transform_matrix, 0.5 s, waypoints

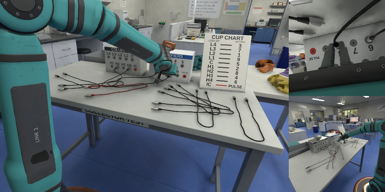R 756 -244 56, 80 -6 -59, 7 100 0, 13. Camera -182 -386 364, 86 26 -43, 30 -95 3
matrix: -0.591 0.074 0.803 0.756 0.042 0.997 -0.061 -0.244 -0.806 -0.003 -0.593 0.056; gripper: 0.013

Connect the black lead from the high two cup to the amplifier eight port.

matrix: -0.590 0.043 0.806 0.762 0.023 0.999 -0.037 -0.243 -0.807 -0.003 -0.590 0.053; gripper: 0.000
